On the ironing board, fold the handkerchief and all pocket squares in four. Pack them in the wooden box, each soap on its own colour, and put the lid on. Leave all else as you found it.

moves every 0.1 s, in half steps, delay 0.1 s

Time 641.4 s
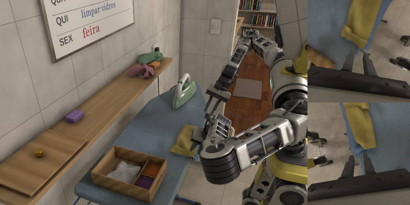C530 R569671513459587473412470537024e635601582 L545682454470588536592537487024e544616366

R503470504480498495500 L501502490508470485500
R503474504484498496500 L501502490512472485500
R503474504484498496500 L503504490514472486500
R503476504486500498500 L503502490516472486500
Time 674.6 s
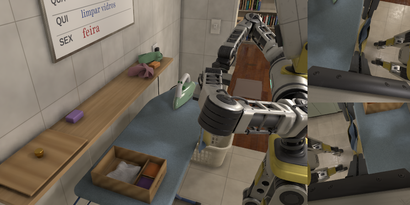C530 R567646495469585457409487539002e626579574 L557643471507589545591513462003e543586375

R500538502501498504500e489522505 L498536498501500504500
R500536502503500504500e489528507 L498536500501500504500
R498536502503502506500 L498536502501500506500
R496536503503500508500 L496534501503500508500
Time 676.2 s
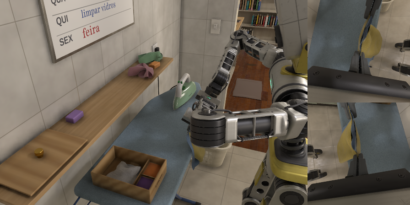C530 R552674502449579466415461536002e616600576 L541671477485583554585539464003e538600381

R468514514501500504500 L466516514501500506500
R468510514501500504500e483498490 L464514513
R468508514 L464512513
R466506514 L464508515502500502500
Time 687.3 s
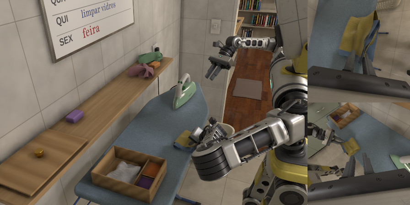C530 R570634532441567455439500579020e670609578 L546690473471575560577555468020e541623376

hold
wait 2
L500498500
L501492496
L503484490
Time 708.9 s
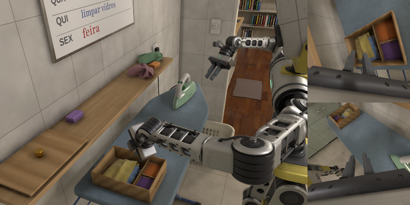C530 R570634532441567455439500579020e670609578 L486653428469578555538563432020e556599351

L532428581517512508500e492484511
L533434587517512508500e488482517
L531444587515512508500e483484522
L527452584515512508500e481486524
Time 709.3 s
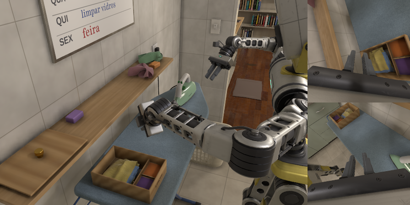C530 R570634532441567455439500579020e670609578 L493638446470568567528573438020e555595352

L526458580513512508500e480486526
L524464582511510509500e477482533
L519466583511510509500e475482539
L519466587511510509500e471480549
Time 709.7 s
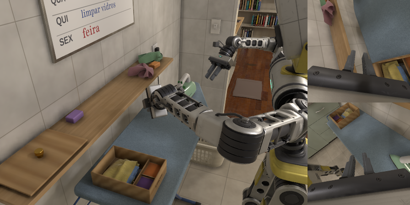C530 R570634532441567455439500579020e670609578 L498630461472561574519580443020e551592359

L517468589509510509500e473478551
L514470593509510511500e472478561
L510472594509510511500e473478567
L510476596507510509500
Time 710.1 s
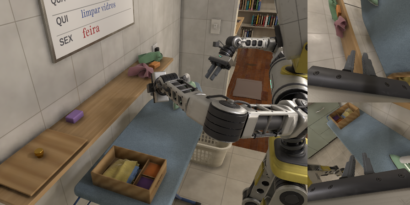C530 R570634532441567455439500579020e670609578 L502622484474552581507585448020e545587371

L509480598507508509500
L508488596507508509500
L507490588507508509500e484492575
L503494567505504507500e492490558
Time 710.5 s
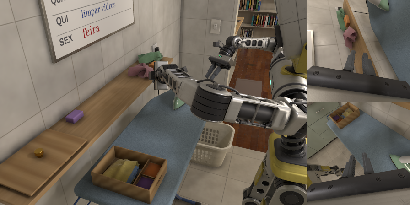C530 R570634532441567455439500579020e670609578 L504619502476547585499587451020e539584387

L502496545503502504500e495498542
L501500522502502502500e497502520
Le499500506
hold
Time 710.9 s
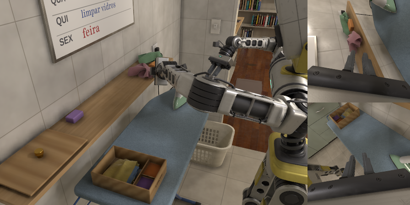C530 R570634532441567455439500579020e670609578 L505618513477544587495589454020e538584397

hold
L497500506499502506504
L492498513500506512500
L489498521500510518500
L487500524499512522500
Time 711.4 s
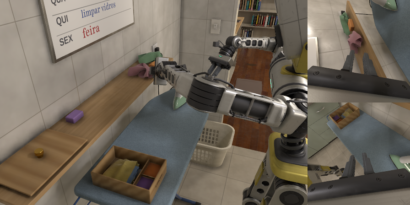C530 R570634532441567455439500579020e670609578 L504618515477543587490588454024e538585398

L486500530499514526500
L483500534498514530500
L483500536500514530500
L485502534500514528500
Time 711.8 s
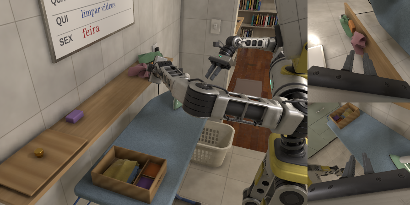C530 R570634532441567455439500579020e670609578 L501618521478539589468584455024e536592403

L487502535501512526500
L487500535499512524500
L489500535499512522500
L489502537499510520500
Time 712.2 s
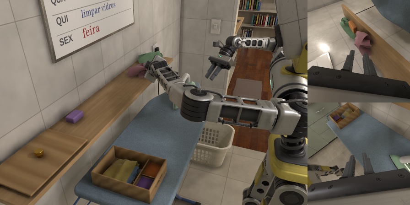C530 R570634532441567455439500579020e670609578 L498618529480535591448575460024e535600411

L489504537500508516500
L491506535500506512500
L492512533
L492514531
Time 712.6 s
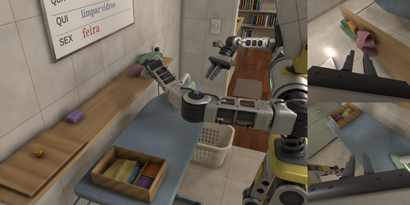C530 R570634532441567455439500579020e670609578 L496619537482533593437568463024e536606420

L495514524
L498510516
L499506508
hold
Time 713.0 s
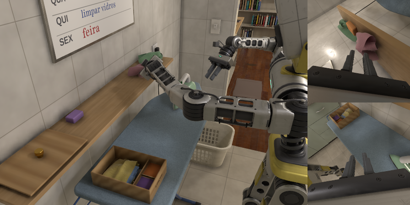C530 R570634532441567455439500579020e670609578 L495622542482533593436568464024e538609427

hold
L500498500
hold
L498498500
L498498502
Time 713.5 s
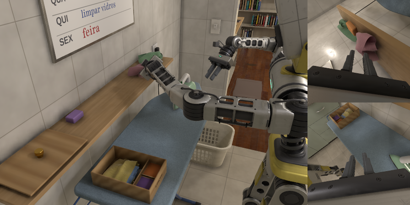C530 R570634532441567455439500579020e670609578 L495622542481532593436568463024e538610427

L500498502
hold
hold
hold
L498500502
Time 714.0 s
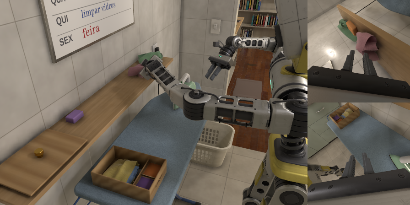C530 R570634532441567455439500579020e670609578 L495622543481532593436568463024e538609428

L496500503
L495502507
L493502509
L492504511
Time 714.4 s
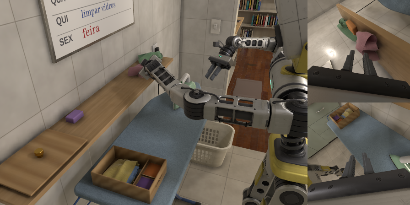C530 R570634532441567455439500579020e670609578 L494622544481532593436568464024e539610429

L492504511
L492506513
L496504516
L498504516
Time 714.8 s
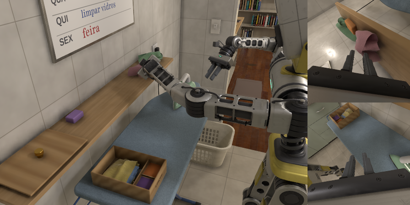C530 R570634532441567455439500579020e670609578 L492623546482532593436568464024e541611434

L498504514
L503500510
L505496509
L509492509
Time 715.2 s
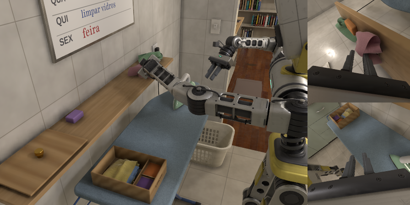C530 R570634532441567455439500579020e670609578 L493623549482532593437568464024e543611438

L509494509
L507496509
L507498509
L505500509
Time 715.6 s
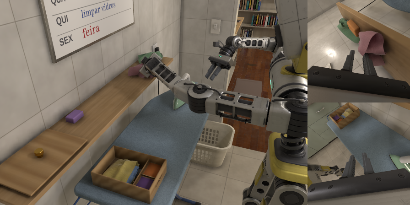C530 R570634532441567455439500579020e670609578 L494622551482532593436568464024e543610440

L503500506
L501500504
hold
hold
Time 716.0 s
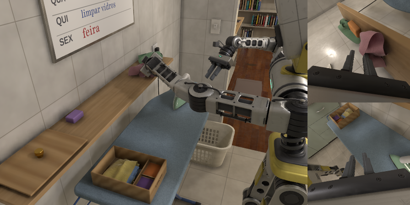C530 R570634532441567455439500579020e670609578 L495622553481532593436568463024e544610441

hold
hold
hold
L500502500
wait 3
Le502508500
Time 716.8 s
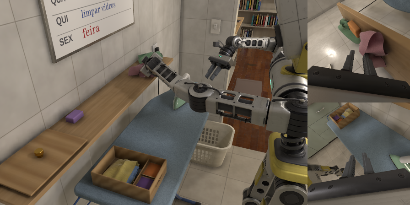C530 R570634532441567455439500579020e670609578 L495622553481532593436568464024e544610441

hold
Le503514504
L500500500
L500502498502496502500
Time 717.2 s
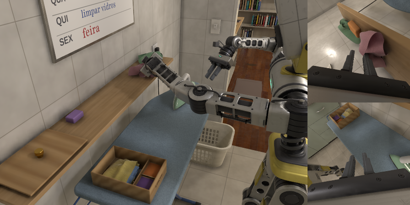C530 R570634532441567455439500579020e670609578 L495622553482532593436568464024e545612442

L500500498505494505500
L498500498509490505500
L500500498511488506500
L503502496511486508500
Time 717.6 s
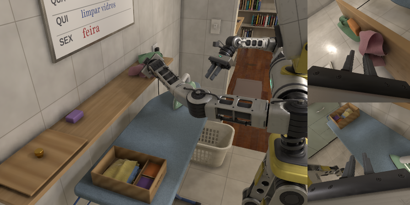C530 R570634532441567455439500579020e670610578 L495622552475527593436568463024e543614439

L503502496511486508500e491504479
L504502497513488506500
L504502499513490506500e497520490
L504500501509492505500
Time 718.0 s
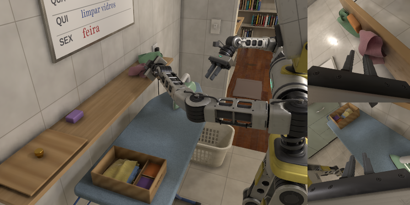C530 R570634532441567455439500579020e670609578 L496623551465517592436568463024e541616434

L500498498506494503500
hold
hold
hold
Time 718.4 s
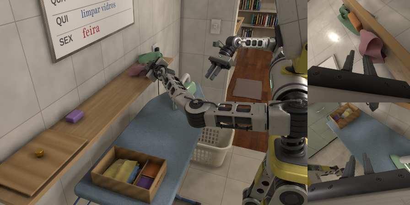C530 R570634532441567455439500579020e670609578 L496622551462513591436568464024e541621433

hold
L498502500500500500492
L498504500
L498504500500500500493
L496506499
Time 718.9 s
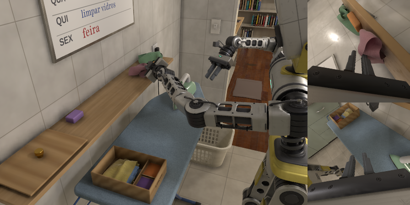C530 R570634532441567455439500579020e670609578 L496623551462513591436568464010e541621433

L496506497500500500496
L498504498
L498504500500500500497
hold
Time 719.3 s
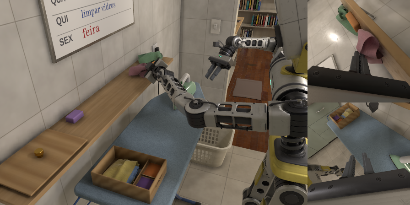C530 R570634532441567455439500579020e670609578 L495624551462513591436568464002e541621433

hold
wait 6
L501496496
L503490494
L503484490
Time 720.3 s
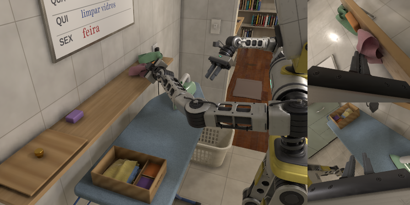C530 R570634532441567455439500579020e670609578 L495624551462513591436568464002e541621433

L504478488
L506476489
L506478489
L505482491
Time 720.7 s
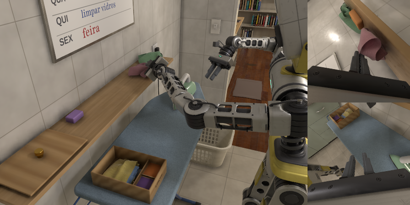C530 R570634532441567455439500579020e670609578 L496620548462513591436568464002e540620430

L503488494
L501494496
L500498498
hold
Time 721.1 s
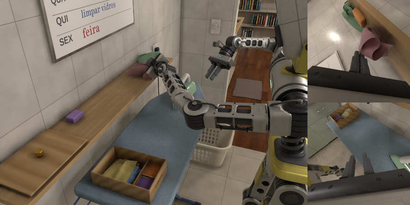C530 R570634532441567455439500579020e670609578 L497617547462513591436568464002e539619428

hold
hold
L503492496500498500500
L503480490500496498500
L506468485499496496500
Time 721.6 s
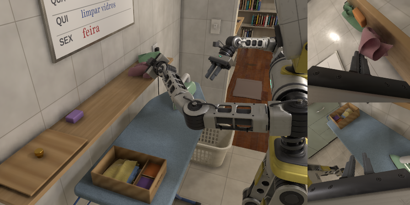C530 R570634532441567455439500579020e670609578 L497616547461513591436568463002e539619428

L509460479499496496500
L513456476499494494500
L514454474499492494500
L515458476497492494500
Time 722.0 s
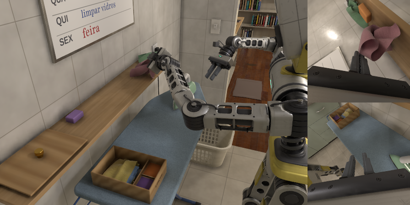C530 R570634532441567455439500579020e670609578 L499608542458515590440570460002e538617425

L514464474497492494500
L516470474497490492500
L516476474497486490500
L516480472496484487500
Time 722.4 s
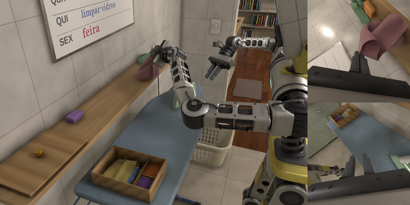C530 R570634532441567455439500579020e670609578 L502600536453520586447572455002e536613422

L518482472496484485500
L520482472494482485500
L520484470494482483500
L522484471494482483500
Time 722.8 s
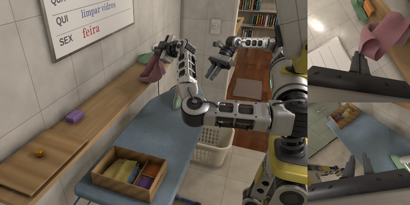C530 R570634532441567455439500579020e670609578 L506596530445528579461575446002e536610421

L522488471494480483500
L522490471494480483500
L522492471494480483500
L520494470494480483500
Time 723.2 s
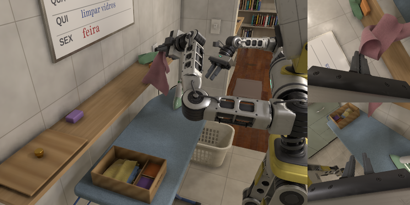C530 R570634532441567455439500579020e670609578 L510593523439538569479576439002e536605422

L520498470494480483500
L518500472494480483500
L518502472494480483500
L516502470494480483500
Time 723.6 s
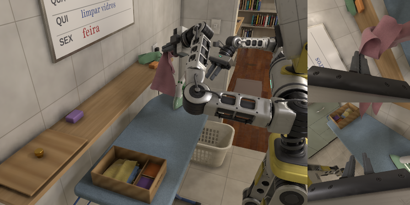C530 R570634532441567455439500579020e670609578 L515592517435549557498575434002e537601424

L516504470494480483500
L516506472494480483500
L516508474494480485500
L516508474494482485500
